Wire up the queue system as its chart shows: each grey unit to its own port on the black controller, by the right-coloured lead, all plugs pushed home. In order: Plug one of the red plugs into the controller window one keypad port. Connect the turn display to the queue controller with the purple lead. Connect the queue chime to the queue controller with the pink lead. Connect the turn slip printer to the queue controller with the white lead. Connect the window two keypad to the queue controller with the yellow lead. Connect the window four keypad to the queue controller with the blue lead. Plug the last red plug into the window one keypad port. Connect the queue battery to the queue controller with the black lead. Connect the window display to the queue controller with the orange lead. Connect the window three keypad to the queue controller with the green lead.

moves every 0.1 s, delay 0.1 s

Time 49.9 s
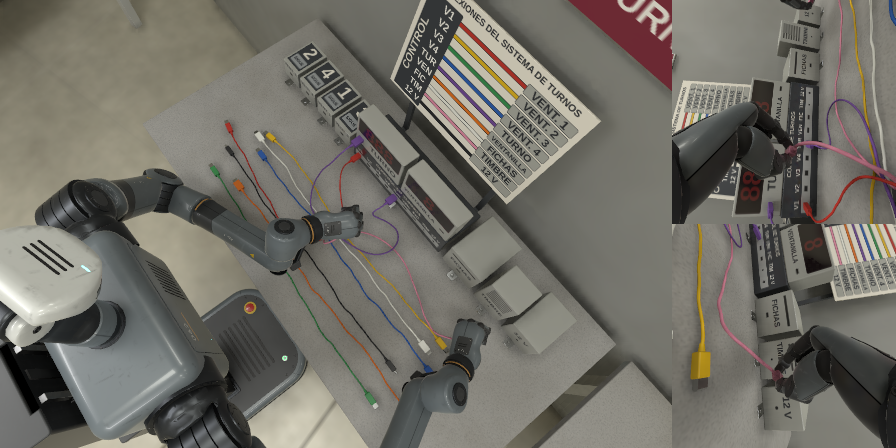C572 R584770267562578513506478597000t513536623i524555625m506545563r486543557e501708173 L513761337530571563405522520000t513463622i524444624m506455563r486457557e396745348

R502501511501481499500 L553518479499521500500t508482494
R506502513502483497500 L553518484499521500500
R510503513503486495500 L550517490499519500500
R509504510503490495500t507516495i499483493 L538513501499513499500
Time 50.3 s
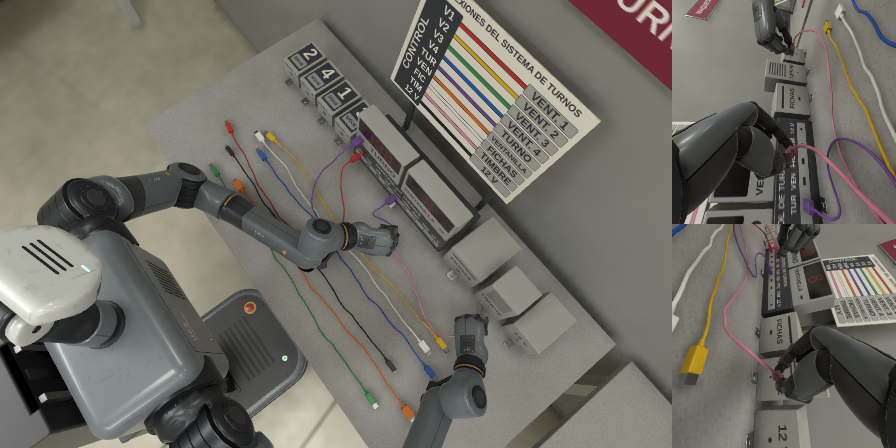C572 R584770272557576531479477595000t513536623i524555625m506545563r486543557e509700178 L537769328547572552415522547000t513464623i524444624m506455563r486457557e412740349

R507503507503494496500t507514496i499485494 L525508509499507499500
R504501504t506508498i499491496 L513503508
R502499502500498499500 L505501503
Ri499491496 Lt508484495i499516493
